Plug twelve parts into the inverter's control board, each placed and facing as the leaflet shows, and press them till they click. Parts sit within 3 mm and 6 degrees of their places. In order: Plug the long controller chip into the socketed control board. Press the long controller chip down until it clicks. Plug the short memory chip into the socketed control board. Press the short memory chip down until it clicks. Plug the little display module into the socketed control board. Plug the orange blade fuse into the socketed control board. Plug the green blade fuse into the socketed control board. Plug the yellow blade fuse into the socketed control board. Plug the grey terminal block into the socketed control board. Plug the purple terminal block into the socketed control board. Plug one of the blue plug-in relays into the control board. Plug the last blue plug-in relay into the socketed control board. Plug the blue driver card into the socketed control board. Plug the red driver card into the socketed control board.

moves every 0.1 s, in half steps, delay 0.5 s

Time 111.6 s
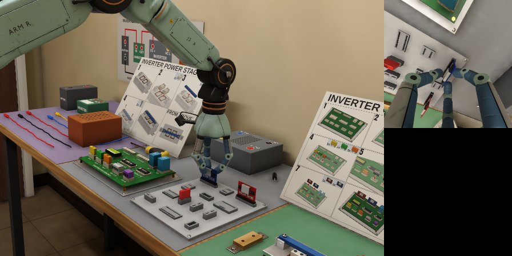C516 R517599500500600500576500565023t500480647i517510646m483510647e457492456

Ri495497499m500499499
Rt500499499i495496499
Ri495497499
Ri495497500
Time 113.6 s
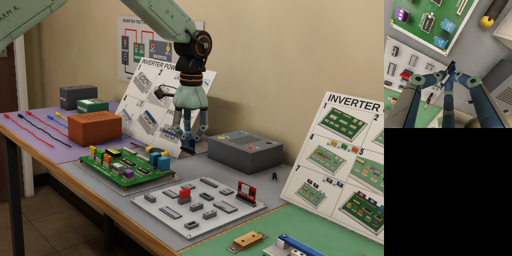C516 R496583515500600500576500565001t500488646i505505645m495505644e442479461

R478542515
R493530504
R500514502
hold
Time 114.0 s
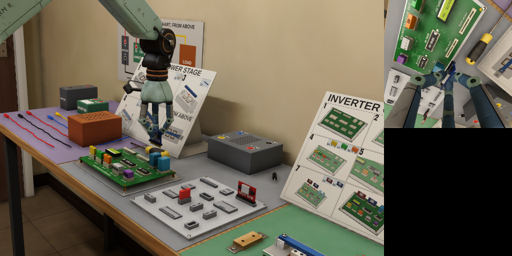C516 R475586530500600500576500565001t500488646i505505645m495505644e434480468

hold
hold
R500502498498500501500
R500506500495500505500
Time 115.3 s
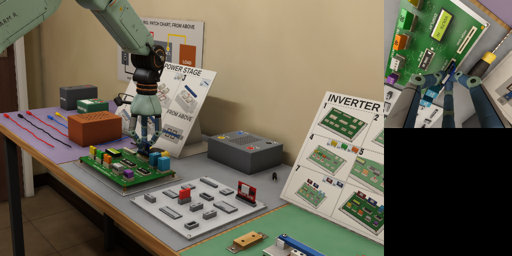C516 R470596533497600498575504566001t500488646i505505645m495505644e435486472

R500516500t500533475i464477459m535478461
R500518500t500534474i464477457m536477460
R498520500t500534474m536477459
R498522500
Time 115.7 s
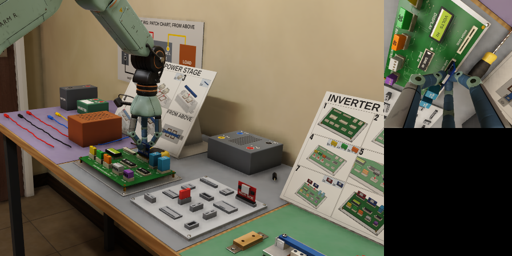C516 R470596533497600498575503566001t500488646i505505645m495505644e435486472

R500526498
hold
Rm535477460
hold
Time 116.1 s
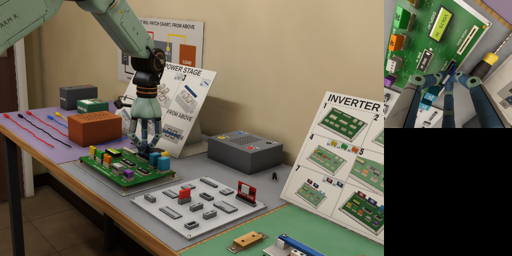C516 R470598533498600498575503566001t500489645i504505645m495505644e435487473

hold
R500512500t500519489i478486482m521486483
R500502500t500499500i499500500m501500500
R500500498t500498500i502501500m499501500
Rt500497500i503502500m497502500
R500502500
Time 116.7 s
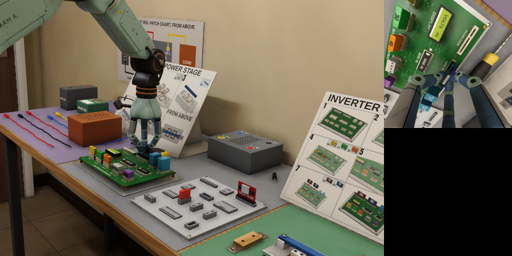C516 R470598533498600498575503566001t500489645i504505645m495506644e435487473

hold
R500496500
R500478500
R505462495t500496500i506503500m496502500
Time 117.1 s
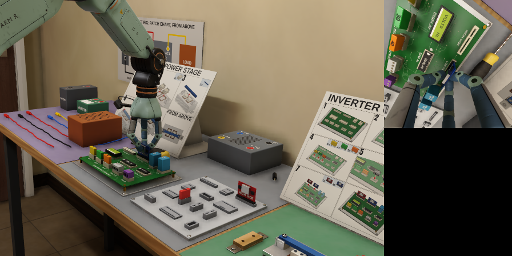C516 R470598533497600497575504566007t500486645i507507646m493507644e435486473

R528458476t500495501i507502501m494502502
R556464454t500497501i507502501m493502502
R578478432t500499501i505501501m494501502
R591492421500502498500
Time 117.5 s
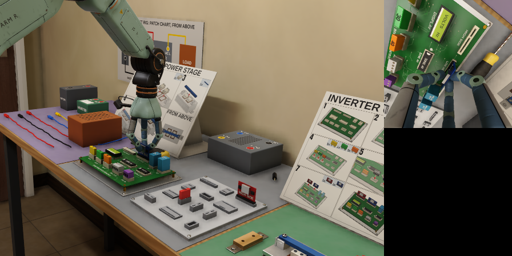C516 R470596533498600498575504566009t500485645i508508645m492508644e435485472

R596498416
R596500418500500498500t500499500i501500500
R596500416m499500500
R594502418
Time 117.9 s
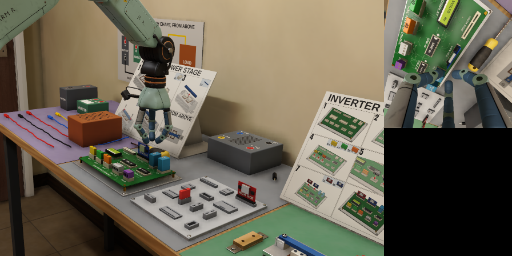C516 R481589524498600498575503566020t500481646i515510646m486510646e439481466

R596502418500500498500
R596500418
R593500420500500498500
R586504426
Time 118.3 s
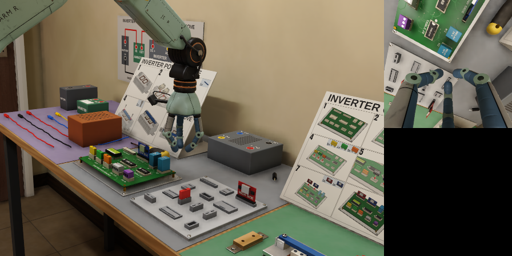C516 R503588505499600499576502565023t500480646i517510646m484510646e448481457

R573510435500500498500
R560514449
R539522468
R520528484
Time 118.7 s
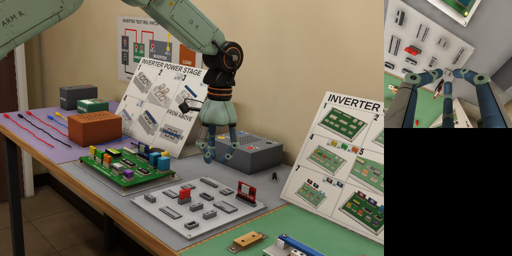C516 R524588487499600499576501565023t500480646i517510646m483510646e458486449

R508520494500502498500
hold
hold
hold
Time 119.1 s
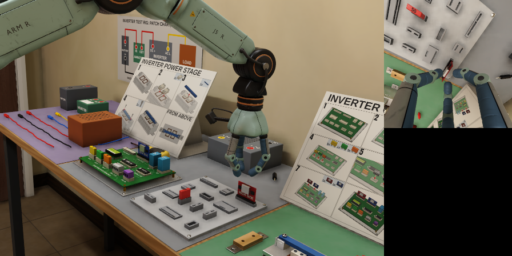C516 R538591476499600500576501565023t500480646i517510646m483510646e466493444

hold
R500506500500498500500
R500514500
R501520502
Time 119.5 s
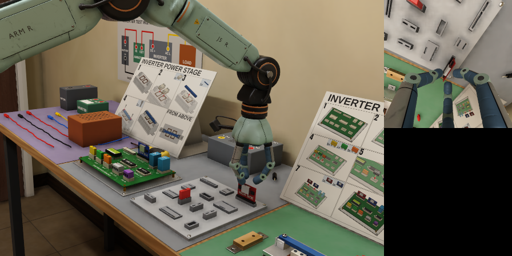C516 R539594475500600500576500565023t500480646i517510646m483510646e467495443

R501522502
R500520500
R500514500t500505500i497498500m504498500
R500508500
R500506500i497498500
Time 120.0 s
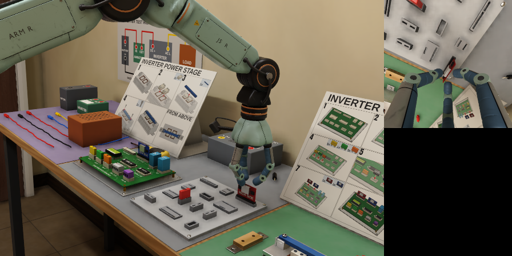C516 R539596475500600500576500565023t500480646i517510646m483510646e467496444

Rt500505500i496498500m504498500
Rt500505500i496498500m504498500
Ri496498500m504498500
Rt500499500i496497500m499500500
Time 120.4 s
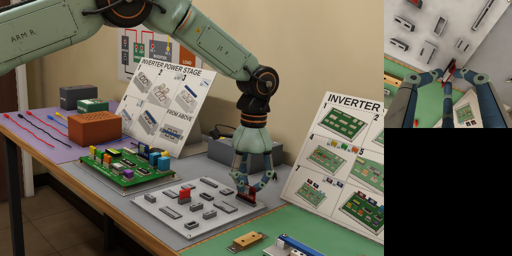C516 R539600475500600500576500565020t500482646i516509646m484509646e468498444

Ri496496500
Ri495496499
Rt500502499i499498499m501499499
Rt500512494i488493492m513492493
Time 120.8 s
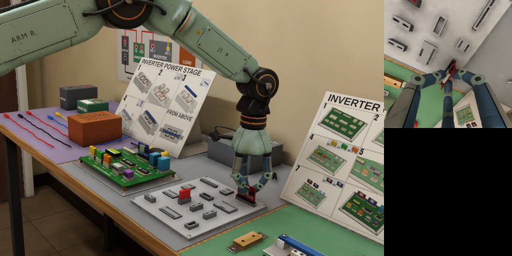C516 R539600475500600500576500565012t500487647i512508647m488508647e468498444

Rt500522488i478487483m524486484
Rt500527483i471482474m529482476
R500496500i475482477m524484480
R500478500i474482476m525484478
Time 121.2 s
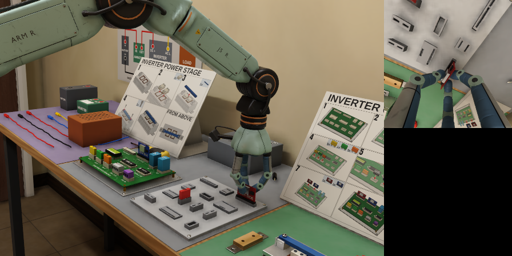C516 R539600475500600500576500565011t500485647i509506647m487508647e468498444

R498456501
R487434511
R471426526
R443436550
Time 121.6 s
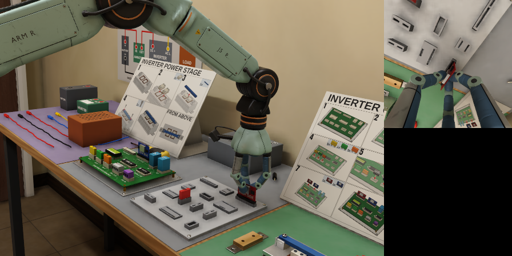C516 R539600475500600500576500565002t500488646i505506645m494506644e468498444

R419462571
R408482585
R405494586
R406500584
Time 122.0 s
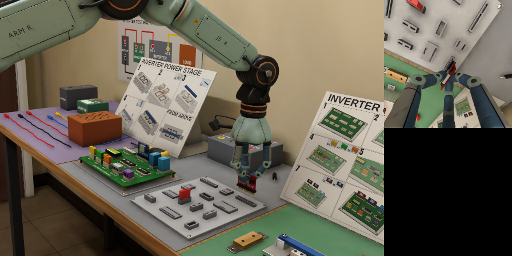C516 R537589477500600500576500565002t500489646i505506645m494506644e463490444

R406502584
R405500586
R406500584
R405500586
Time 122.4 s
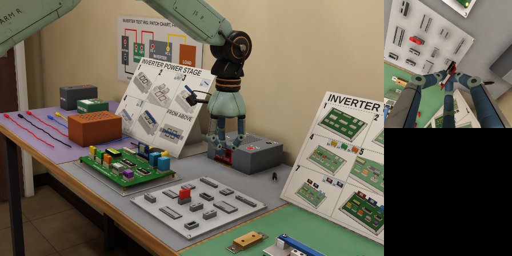C516 R519582493501600500576499565002t500489646i505506645m494506644e452480451

R405500586
R405500586
R406500584
R411506579
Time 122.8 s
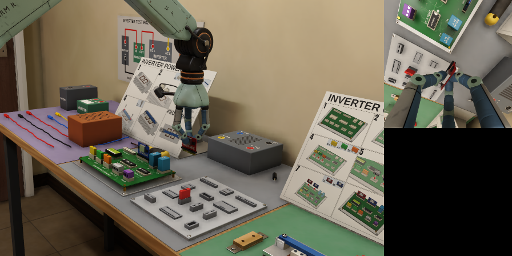C516 R498582512501600500576500565002t500489646i505506645m494506644e442477459

R416516574
R434532562
R453546542
R476548521
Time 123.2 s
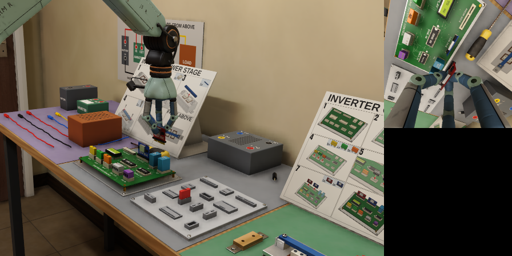C516 R476582531501600500576500565002t500489646i505506645m494506644e433479468

R490540508
R500522502
hold
hold
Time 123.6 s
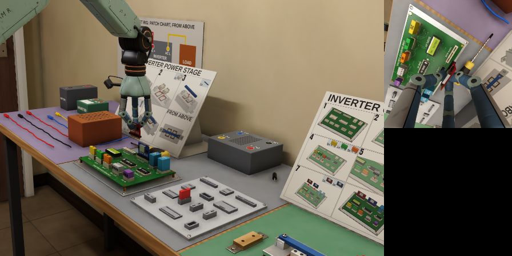C516 R459587545500600500576500565002t500489646i505506645m494506644e428485476

hold
R500504500497500503500
R500506500494500507500
R500510500495500505500
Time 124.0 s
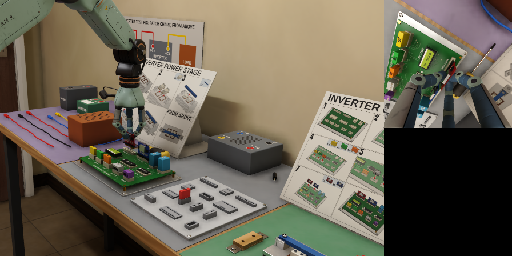C516 R457594547500600500576500565002t500489646i505506645m494506644e428488478

R502510500
R500510500
R500506500
R500506500
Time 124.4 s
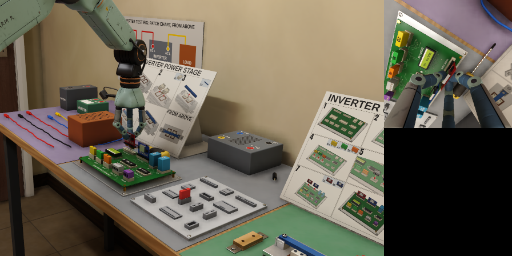C516 R457594547498600499576502565002t500489646i505506645m494506644e428490479

R500508500
Rt500524485
hold
hold
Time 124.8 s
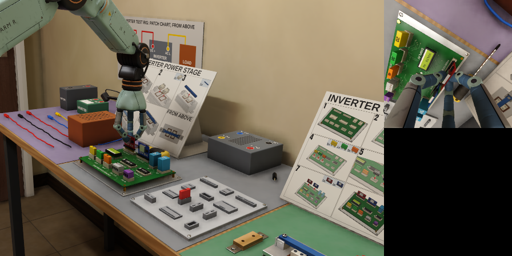C516 R458596547497600497576504565002t500489646i505506645m494506644e429491480

R500510500t500528481i470480470m528481473
R500516500t500533474i465477460m533478463
R500518500t500534474i465476459m534478462
R498520500i465476458m534477461
R499524498
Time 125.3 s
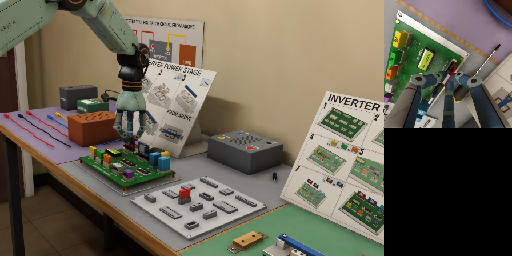C516 R457597547497600497576504565002t500489646i505506645m494506644e429492480

R499526498t500533474i465476459m534477462
R500528498
hold
hold
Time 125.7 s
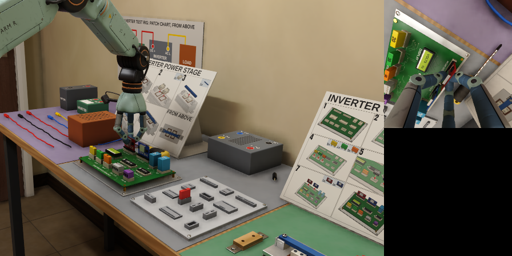C516 R457598548497600497576504565001t500489645i504506644m495506643e429492480

R500514498t500518489i479486483m520487484
R500502498t500500501i499500500m501500500
R500502498t500498500i501501500m498501500
Rt500497500i503502500m497502500
R500502500t500498499
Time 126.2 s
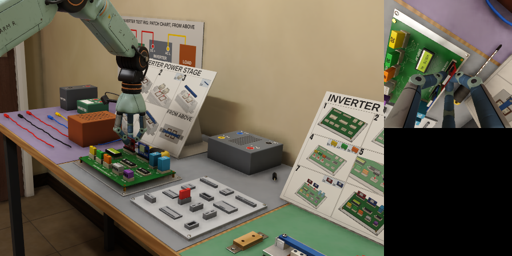C516 R457598547497600498576503565001t500489645i504506644m495506643e429493480

hold
R500496500
R500480500
R500458500t500494501i508503501m494502501
